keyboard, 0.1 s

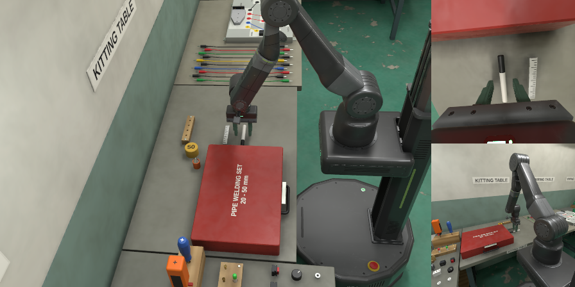R 1 1163 1164, 0 100 0, -99 0 13, 42. Base. Camera 1191, -7 72 69, 100 9 0

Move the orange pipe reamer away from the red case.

> a5 r18 s3 q2
